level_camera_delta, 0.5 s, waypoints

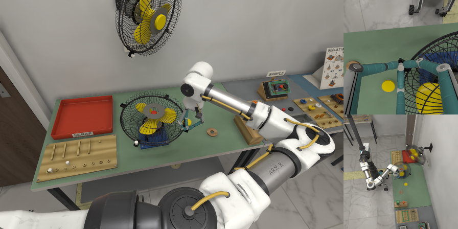R 109 642 540, -3 100 2, -93 -4 36, 8, tips 0 -11 198, 10 5 197, -8 4 199. Base. Camera 1601, 4 72 69, 100 -6 0

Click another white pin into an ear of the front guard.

R499505500499500500497t500514495i481490493m519489491 B500500500
